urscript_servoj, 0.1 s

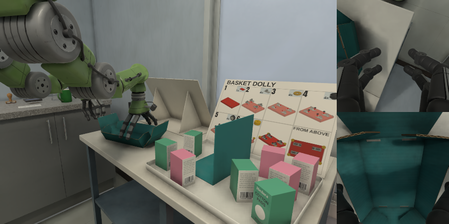R joints -34 22 23 52 140 119 -24, 510 96 39, 1 1 -100, -95 -30 -1, 126, tips 18 -101 127, 18 101 129, -18 102 129, -18 -101 129. L joints 36 -12 51 69 137 146 18, 425 371 78, 8 -26 -96, -29 92 -27, 48, tips 19 35 147, 18 -30 147, -18 -29 147, -18 30 147. Torso joints 750. Base. Camera 51 -587 320, 66 72 -23, 73 -68 -1
servoj([-0.6011, 0.3831, 0.4076, 0.9086, 2.4362, 2.0759, -0.4107]) # right
rq_move(0) # right
set_thumb([0.018, -0.101, 0.127]) # right
set_index([0.018, 0.101, 0.129]) # right
set_middle([-0.018, 0.102, 0.129]) # right
set_ring([-0.018, -0.101, 0.129]) # right
servoj([0.6317, -0.2144, 0.8929, 1.1981, 2.3987, 2.5449, 0.3154]) # left
rq_move(157) # left
set_thumb([0.019, 0.035, 0.147]) # left
set_index([0.018, -0.030, 0.147]) # left
set_middle([-0.018, -0.029, 0.147]) # left
set_ring([-0.018, 0.030, 0.147]) # left
set_torso([0.750])
set_base([0.000, 0.000, 0.0000])

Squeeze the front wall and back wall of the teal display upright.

set_thumb([0.018, -0.098, 0.129]) # right
set_index([0.018, 0.098, 0.131]) # right
set_middle([-0.018, 0.099, 0.131]) # right
set_ring([-0.018, -0.098, 0.131]) # right
servoj([0.6283, -0.2149, 0.8923, 1.2002, 2.3990, 2.5447, 0.3192]) # left
rq_move(181) # left
set_thumb([0.019, 0.030, 0.147]) # left
set_index([0.018, -0.029, 0.147]) # left
set_middle([-0.018, -0.028, 0.147]) # left
set_ring([-0.018, 0.029, 0.147]) # left
set_base([0.000, 0.000, -0.0005])
